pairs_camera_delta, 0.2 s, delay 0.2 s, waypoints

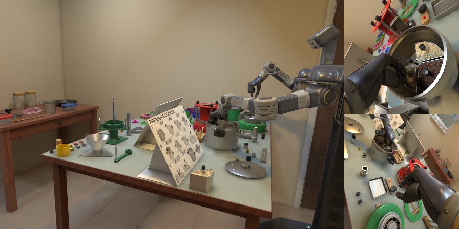R 591 -136 1703, -5 98 21, -95 2 -32, 6, tips 15 32 125, 16 61 125, 6 44 74, -10 40 66, -22 39 59. L 266 92 1442, -22 95 22, 9 25 -96, 7, tips 15 -33 125, 24 -55 125, 7 -56 125, -10 -43 56, -22 -42 51. Base. Camera 493, 4 -98 -21

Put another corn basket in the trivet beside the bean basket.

R: position x=+0 y=+0 z=-1 rotation rx=+0.1 ry=+0.2 rz=-0.1 grip=+1 thumb thumb_x=+0 thumb_y=+0 thumb_z=+0 index index_x=+0 index_y=+1 index_z=+0 middle middle_x=+0 middle_y=+0 middle_z=+0 ring ring_x=+0 ring_y=+0 ring_z=+0 little little_x=+1 little_y=+0 little_z=-1 | L: position x=+0 y=-1 z=+0 rotation rx=-0.1 ry=+0.0 rz=+0.2 grip=+9 thumb thumb_x=+0 thumb_y=+5 thumb_z=+0 index index_x=+0 index_y=-5 index_z=+0 middle middle_x=+0 middle_y=-5 middle_z=+0 ring ring_x=+0 ring_y=+0 ring_z=+0 little little_x=+1 little_y=+1 little_z=+1 | base forward=+0 left=+0 turn_left=+0.0
